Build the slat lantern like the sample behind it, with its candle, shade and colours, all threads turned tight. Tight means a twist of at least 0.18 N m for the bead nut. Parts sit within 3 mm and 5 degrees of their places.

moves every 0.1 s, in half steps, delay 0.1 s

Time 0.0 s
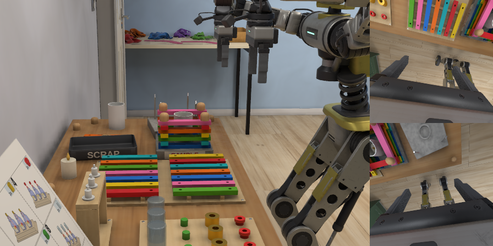C516 R531571672500600500494500600110e545527742 L545562563500600500494500600110e615509549

hold
B495500500
B481500500
B466500500
B457500500
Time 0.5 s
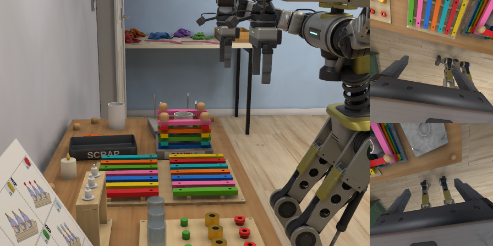C516 R538571672500600500494500600110e553527742 L552562564500600500494500600110e623509549

B459500501
B470500501
B487500501
B499500508
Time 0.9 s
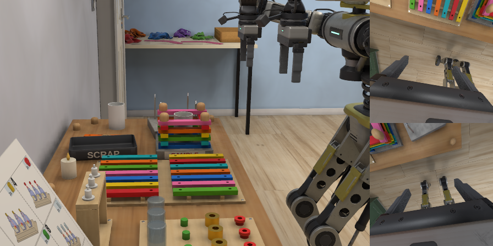C516 R552570673499600500494500600110e566527743 L566562564500600500494500600110e637509550

B503500524
L501500498 B502500541
R503498497 B500500554
L503500499 B499500562
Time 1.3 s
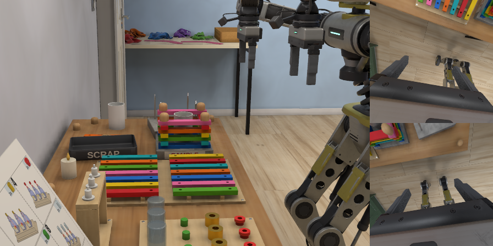C516 R551571664500600500485500599110e560527737 L575562557500600500485500599110e644509549

R501500498 B499500566
B500500565
L501500498 B500500559
L500500500 B500500549
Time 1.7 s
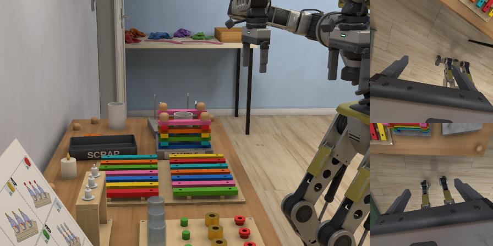C516 R556571642500600500464500593110e548527713 L602562543500600500464500593110e674509551

B500500535
R499500502 B500500518
L497500501 B504500504
R497500503 L496500500 B515500498
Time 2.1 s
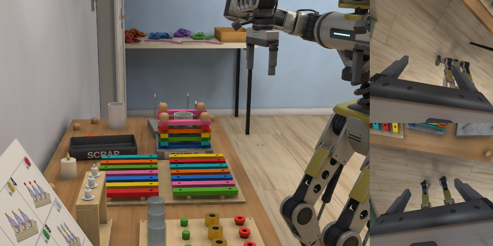C516 R558571635500600500458500591110e545527706 L611562540500600500457500591110e682509552

B530500499
B544500500
B553500500
B558500500
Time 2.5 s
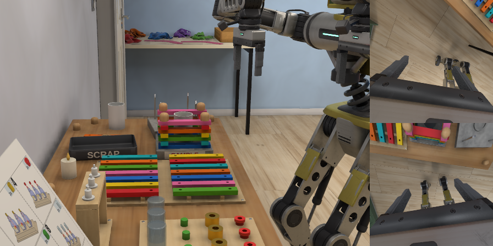C516 R544571630500600500458500591110e535527701 L597562534500600500458500591110e671509548

B559500500
L500500500 B555500500
B546500500
B535500500
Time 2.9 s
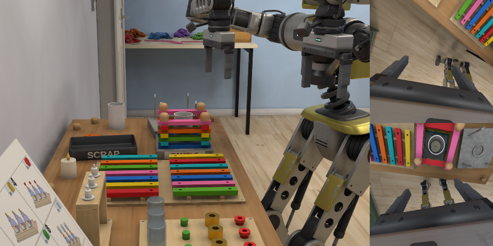C516 R519571618500600500458500591110e507527689 L572562522500600500458500591110e643509535

B521500500
B507500498
B499500493
R504498501 B498500484
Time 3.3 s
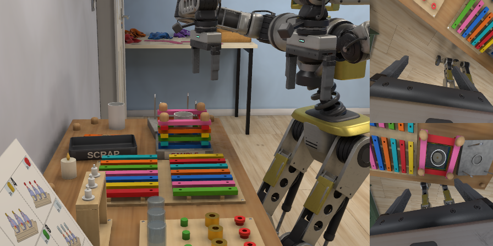C516 R514571617500600500459500591110e502527687 L566562520500600500458500591110e638509532

B500500474
L496502500 B501500464
R499500502 B501500456
L499498502 B500500448
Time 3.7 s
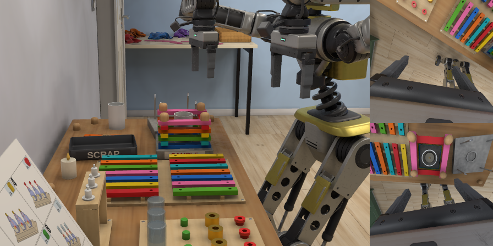C516 R512571625500600500467500594110e506527694 L555562525500600500466500594110e629509531

B500500440
B500500434
R499500502 B500500429
L499500502 B500500425
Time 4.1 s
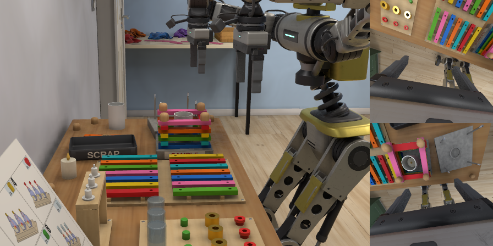C516 R509571644500600500485500599110e515527712 L532562537500600500485500599110e607508529

L499500502 B500500422
B500500420
B500500420
B500500422
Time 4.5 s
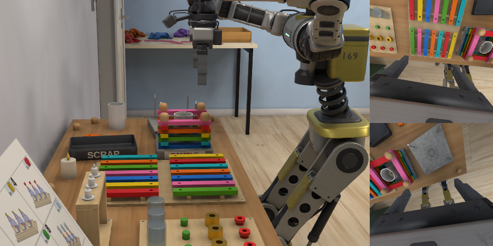C516 R510571669500600500509500600110e532527733 L507562559500600500509500600110e578508533

B500500424
B500500428
B500500433
B500500439
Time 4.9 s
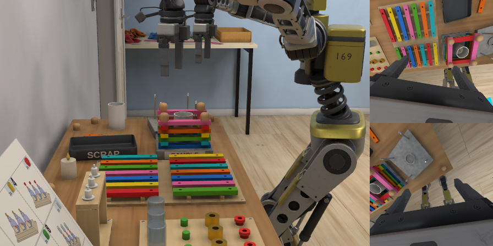C516 R517571693500600500534500594110e558527752 L487562588500600500533500594110e546508547

B500500445
L501500498 B500500453
B500500462
R499500497 B500500471
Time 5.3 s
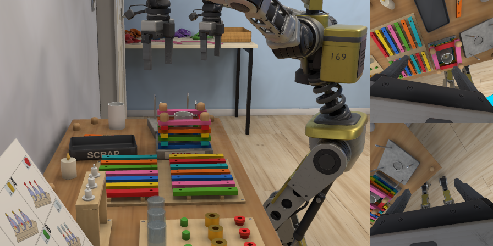C516 R524571706500600500547500588110e573527758 L479562606500600500547500588110e532508557

B500500481
L501500498 B500500491
hold
hold
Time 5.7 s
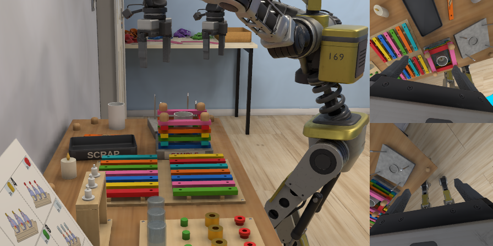C516 R526571709500600500550500586110e577527759 L478562611500600500550500587110e528509560

hold
hold
L500512500500498500460
L501528498500496500460
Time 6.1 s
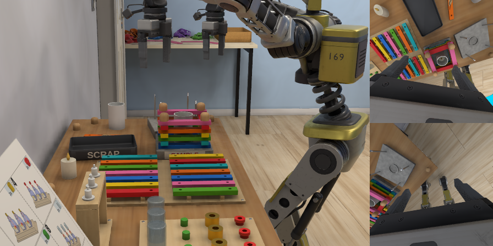C516 R526571709500600500550500586110e576527759 L478563611500600500549500587090e528509559

L500546496500492500460
L497562492500488500462
L495578481500486500500
L493586469500484500500
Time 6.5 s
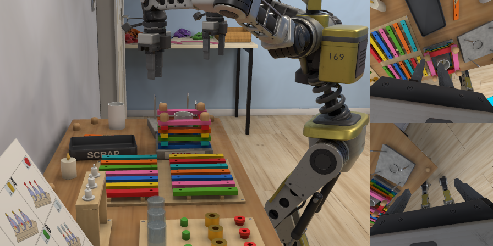C516 R526571709500600500550500586110e576527759 L477573609500600500544500590032e527512558

L491580453500484500500
L488564439500484500500
L483544424500484500500e523556464
L479530412500484500500e526530474
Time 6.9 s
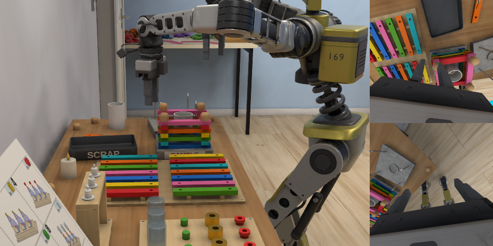C516 R526571709500600500550500586110e576527759 L475589598500600500532500595032e528524552

L478518405500482500500e528496483
L478506399497482501500
L479502397497482501500
L479502397500482500500
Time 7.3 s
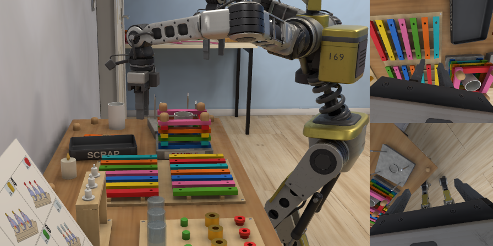C516 R526571709500600500550500586110e576527759 L469593574500600500518500598032e535524548

L478508399500482500500
L478518403498482499500
L481532417498484499500
L484548433498484499500
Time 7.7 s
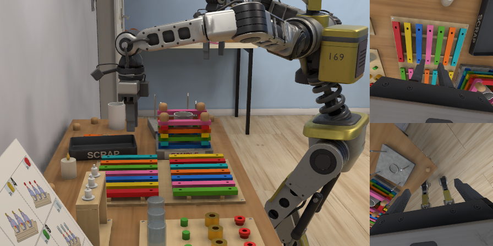C516 R526571709500600500550500586110e576527759 L464597553501600500505500600032e535527547

L488562450499484502500
L492572467499486502500
L497564481498490499500
L499550491
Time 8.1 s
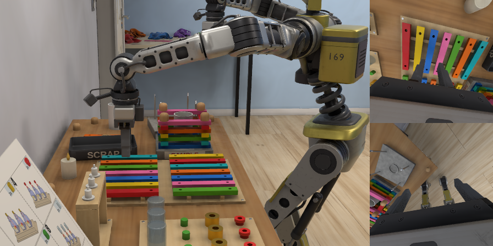C516 R526571709500600500550500586110e576527759 L463609546500600500495500600032e532534547

L499534497
L500524500
L500512500
hold
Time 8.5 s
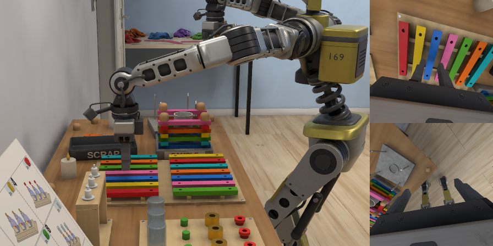C516 R526571709500600500550500586110e576527759 L462616545501600500494500600032e531539547

hold
L502518501
L502536501501498503500
L503542499
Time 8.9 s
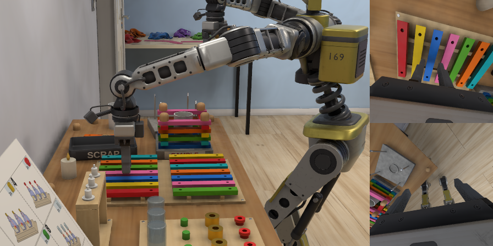C516 R526571709500600500550500586110e576527759 L463620545500600500494500600032e531541547

L500536500
L500522500
hold
hold
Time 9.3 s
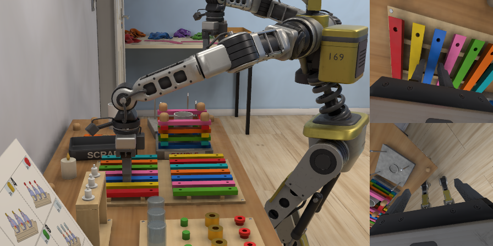C516 R526571709500600500550500586110e576527759 L463625545499600500493500600032e530543547

L500500500500500500468
hold
hold
L499500502
hold
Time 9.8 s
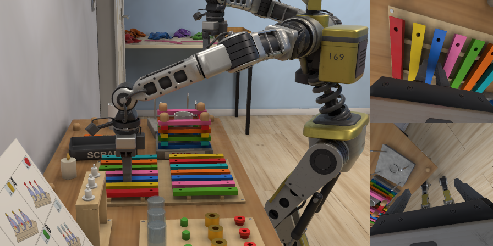C516 R526571709500600500550500586110e576527759 L463625545499600500493500600021e530543547

hold
hold
L500476500
L500452500
L501438507498508499500
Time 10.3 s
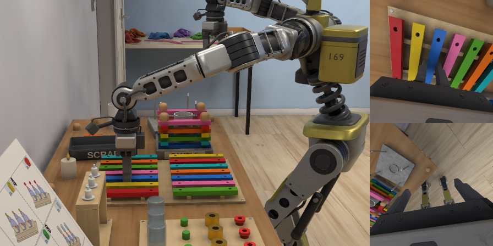C516 R526571709500600500550500586110e576527759 L463622545499600500493500600021e531540547

L503438519501516498500
L503438540501522498500
L505442562500528500500
L509448581500532500500
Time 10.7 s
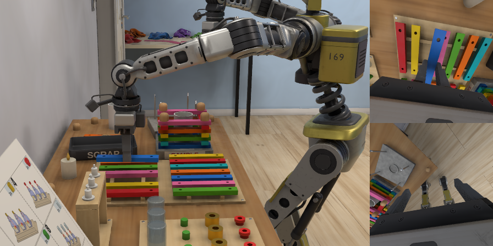C516 R526571709500600500550500586110e576527759 L463610549500600500504500600021e532534547

L511456592500534500500e501482503
L510464599500534500500e494498504
L509470601501534498500e488522504
L509476596501532498500e479552504
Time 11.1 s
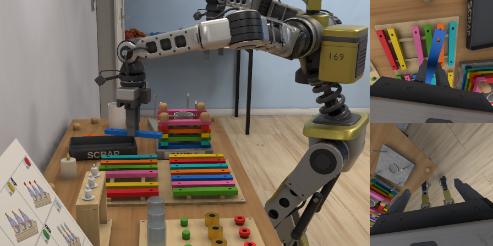C516 R526571709500600500550500586110e576527759 L465600569500600499529501596021e533530547

L509482585503528499500e476604506
L509484585502528501500e467642523
L509484596500530500500e454620546
L508480609500534500500e445570558
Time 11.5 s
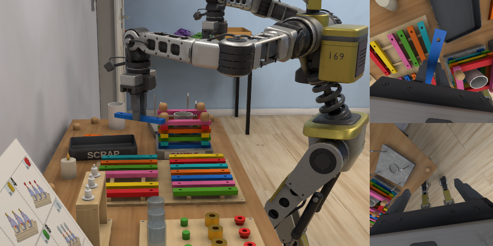C516 R526571709500600500550500586110e576527759 L468596588500600500549500587021e528550549

L510482610500536500500e448530555
L512486606500536500500e451512554
L512490606500534500500e452504556
L511492608502534501500e453496559
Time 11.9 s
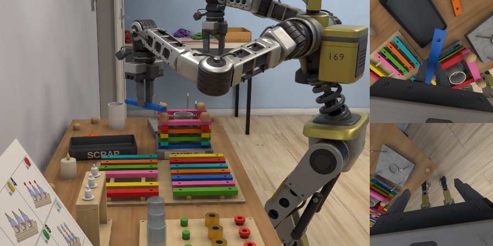C516 R526571709500600500550500586110e576527759 L470592612500600499571500571021e516560562

L511494608503534499500e453488563
L509496607503534499500e457484565
L509498607502536501500e460478568
L512502606500536500500e462472573
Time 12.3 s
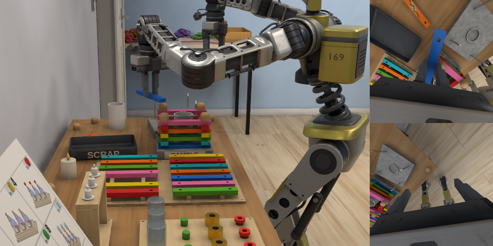C516 R526571709500600500550500586110e576527759 L473590638500600500588500547021e504557580

L512506606500534500500e468478575
L509512601502528501500e475494580
L509518590502522501500e483508575
L508524566500514500500e491510555
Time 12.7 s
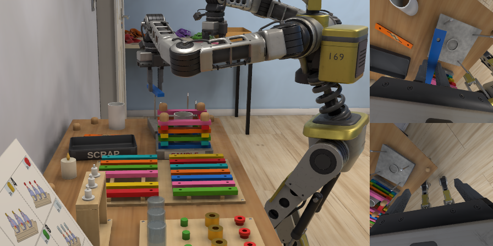C516 R526571709500600500550500586110e576527759 L475592661500600500597500525021e498555597

L503526536
L501520513
L501510503
hold
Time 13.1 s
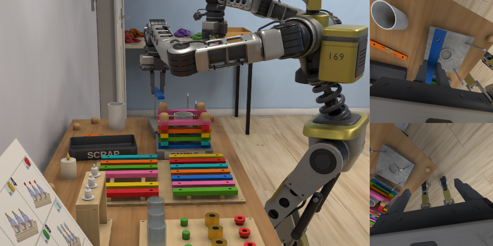C516 R526571709500600500550500587110e576527759 L476597668500600499598500521021e498556601

L500500500
hold
L498504499
L498508499502500501500
L500512500
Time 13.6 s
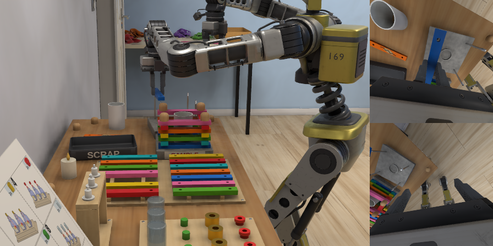C516 R526571709500600500550500586110e576527759 L476598668500600500598500521021e498557601

L500510500
L500508500
L500508500
L500508500
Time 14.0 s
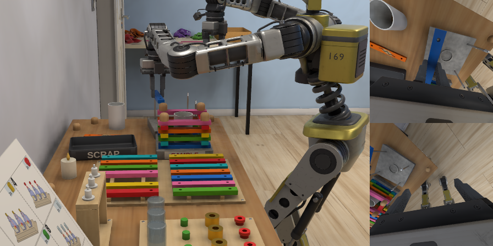C516 R526571709500600500550500586110e576527759 L476600668500600500598500521021e498558600

hold
hold
hold
L500504500
L500510500
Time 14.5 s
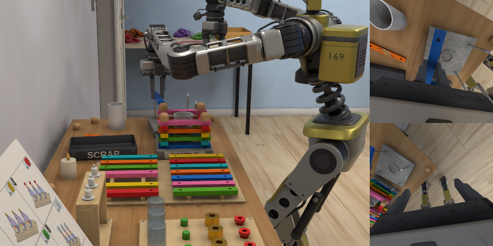C516 R526571709500600500550500586110e576527759 L476601668500600500598500521021e498558600

L500514500
L500512500
hold
L500502500
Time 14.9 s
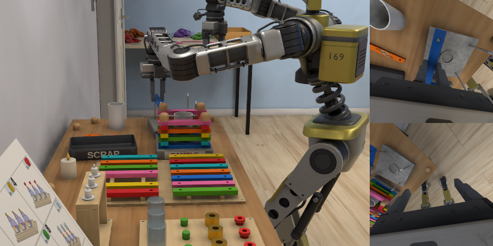C516 R526571709500600500550500586110e576527759 L476603668500600500598500521021e498559600

hold
hold
L501518498
L501540498
L500558500
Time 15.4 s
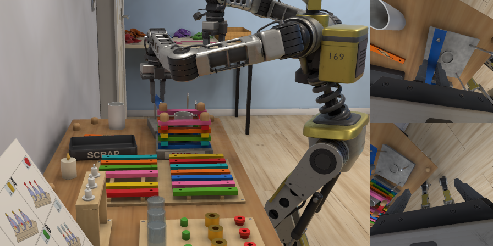C516 R526571709500600500550500586110e576527759 L476605668500600500598500521021e499560600

L500564500
L500558500
L500546500500500500500
L500532500
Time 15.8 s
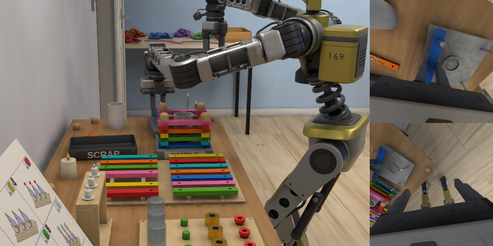C516 R526571709500600500550500586110e576527759 L476618668500600500598500521021e500565600

L500520500
L499508502
hold
L500502500
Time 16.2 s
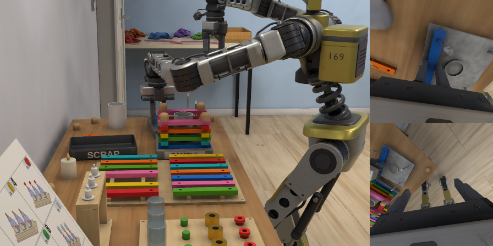C516 R526571709500600500550500586110e576527759 L476622668500600500598500521021e501567600

hold
L500502500498500499511
hold
L500496500
L501476498500498500500
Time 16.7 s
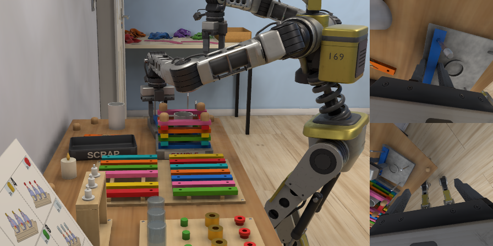C516 R526571709500600500550500586110e576527759 L476622668500600499598500521032e501567600

L501450496500494500500
L503424488500484500500e493468486
L507410477500476500500e493458476
L513412458502472501500
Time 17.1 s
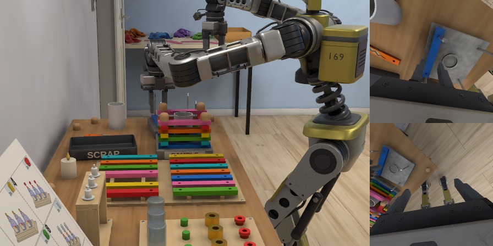C516 R526571709500600500550500586110e576527759 L477607665500600500595500532032e499561597

L518420438500470500500
L522432423500470500500
L526444413501470498500
L527456405499470497500
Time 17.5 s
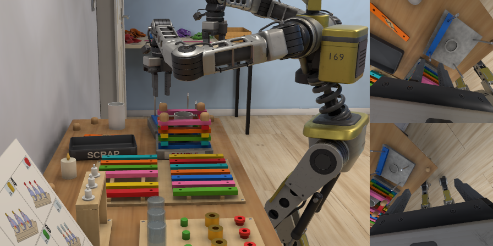C516 R526571709500600500550500586110e576527759 L481592649500600501585500552032e502555582

L528466402498470499500
L529476400498470499500
L530482398501470498500
L531490396501470498500
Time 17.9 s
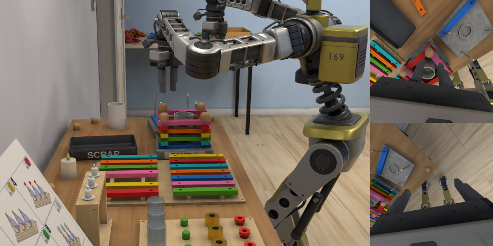C516 R526571709500600500550500586110e576527759 L488586627500600500571500570032e514550562

L531494396498470499500
L529500395498470499500
L529504395500470500500
L531508396500470500500
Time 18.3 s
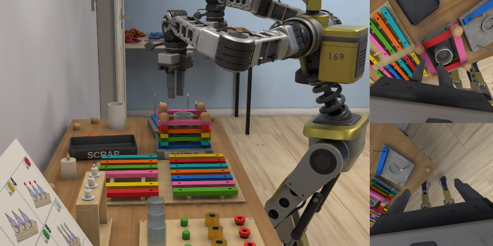C516 R526571709500600500550500586110e576527759 L494586604500600500553500585032e534541545

L530512398500470500500e607458459
L530518398499470497500
L528524397501470498500
L527528399500468500500
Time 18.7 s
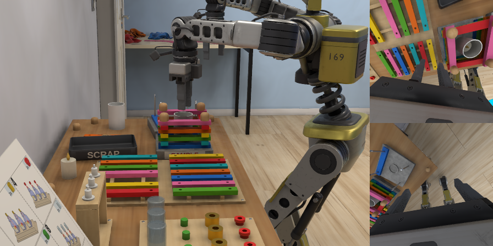C516 R526571709500600500550500586110e576527759 L500589585500600500535500594032e552534539

L528534402497468501500
L529542406498470499500e567486499
L528550408500470500500e553494502
L523560415500470500500e540498501
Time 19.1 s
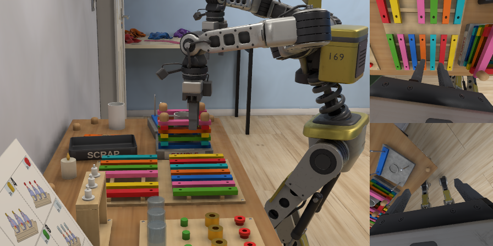C516 R526571709500600500550500586110e576527759 L506599561500600501509500600032e573528537

L521568425498472499500
L515568446498480499500
L509562467500490500500
L504546484
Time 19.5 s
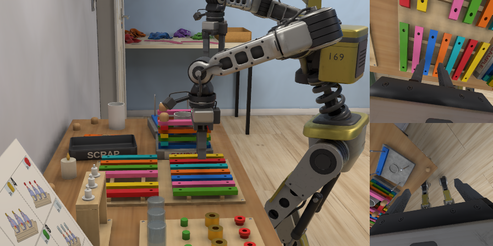C516 R526571709500600500550500586110e576527759 L510613549500600501494499600032e575529537

L502528494
L500512500
hold
hold
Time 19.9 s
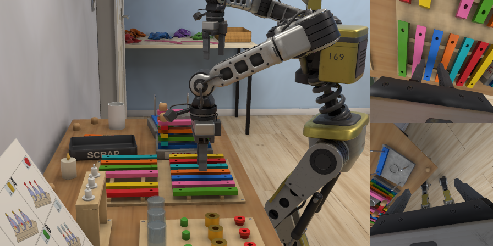C516 R526571709500600500550500586110e576527759 L510617548500600500494500600032e573529537

hold
L502518501498498499500
L502534501
L500538500
L500532500e488514497
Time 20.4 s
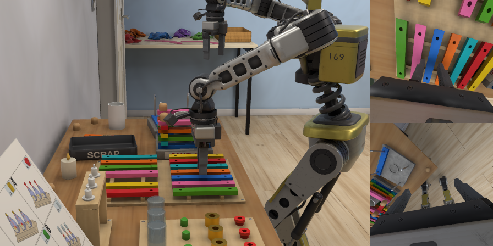C516 R526571709500600500550500586110e576527759 L510622548501600500493500600032e570530537

L500518500
hold
hold
L500500500499500502468
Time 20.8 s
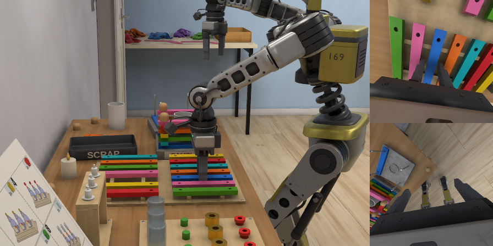C516 R526571709500600500550500586110e576527759 L510625548501600500493500600032e570532536

hold
L500500500500500500500
hold
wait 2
L500478500
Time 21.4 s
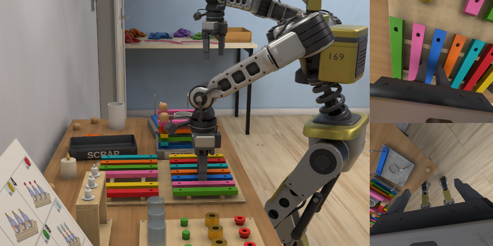C516 R526571709500600500550500586110e576527759 L510625548500600499493501600021e570532536

L499454502
L501436507500508500500
L500426515500518500500
L499426534501524498500e518490503
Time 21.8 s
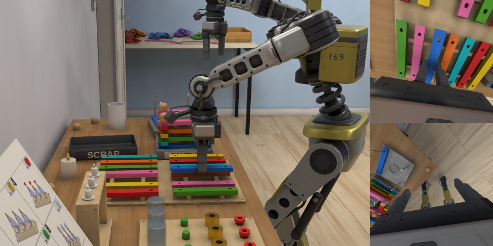C516 R526571709500600500550500586110e576527759 L510614549500600499497501600021e575528537

L498432553501526498500e508496501
L496442574500530500500e496496500
L496450585500532500500e481500499
L495458593501532498500e465506497
